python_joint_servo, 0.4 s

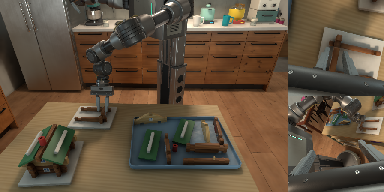R joints 92 52 -52 117 -69 43 -71, 420 -160 521, -15 79 -59, 92 -11 -38, 110. L joints 82 14 -117 85 -74 -26 34, 570 227 73, 28 32 -91, 76 -64 0, 33. Torso joints 835. Base. Camera 877 1036 639, -50 -70 -51, -81 58 -2
right.servo_j([1.606, 0.908, -0.914, 2.043, -1.203, 0.756, -1.247])
right.gripper.move(0.110)
left.servo_j([1.434, 0.252, -2.048, 1.477, -1.290, -0.460, 0.602])
left.gripper.move(0.033)
torso.move(0.835)
base.move(0.000, 0.000, 0.000)

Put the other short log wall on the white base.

right.servo_j([1.607, 0.907, -0.915, 2.042, -1.203, 0.755, -1.248])
left.servo_j([1.528, 0.456, -2.119, 1.730, -1.275, -0.489, 0.649])
left.gripper.move(0.024)
